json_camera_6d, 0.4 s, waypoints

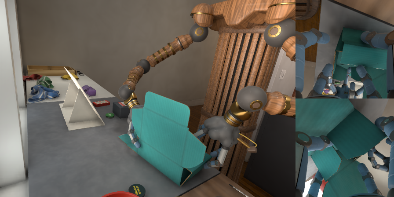R 22 187 791, 49 78 -39, 48 -61 -63, 83, tips 0 -42 179, 92 1 182, 0 60 179, -89 0 179. L 220 214 684, -38 76 53, 8 60 -80, 94, tips 0 59 180, 55 0 179, 0 -55 179, -59 -4 180. Base. Camera 1323, 11 -95 -29
{"right": {"position": [0.022, 0.187, 0.791], "rotation": [0.729, -0.117, 0.674, 0.481, -0.614, -0.627], "gripper": 0.083, "thumb": [0.000, -0.042, 0.179], "index": [0.092, 0.001, 0.182], "middle": [0.000, 0.060, 0.179], "ring": [-0.089, 0.000, 0.179]}, "left": {"position": [0.220, 0.214, 0.684], "rotation": [0.920, 0.261, 0.291, 0.083, 0.597, -0.798], "gripper": 0.094, "thumb": [0.000, 0.059, 0.180], "index": [0.055, 0.000, 0.179], "middle": [0.000, -0.055, 0.179], "ring": [-0.059, -0.004, 0.180]}, "base": [0.000, 0.000, 0.000]}

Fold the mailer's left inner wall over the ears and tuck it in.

{"right": {"position": [0.023, 0.187, 0.792], "rotation": [0.729, -0.116, 0.675, 0.522, -0.544, -0.657], "gripper": 0.082, "thumb": [0.000, -0.043, 0.179], "index": [0.089, 0.002, 0.184], "middle": [0.000, 0.060, 0.179], "ring": [-0.085, 0.000, 0.179]}, "left": {"position": [0.220, 0.215, 0.684], "rotation": [0.918, 0.261, 0.298, 0.089, 0.598, -0.797], "gripper": 0.090, "thumb": [0.000, 0.053, 0.178], "index": [0.055, 0.000, 0.179], "middle": [0.000, -0.055, 0.179], "ring": [-0.054, 0.000, 0.179]}, "base": [0.000, 0.000, 0.001]}
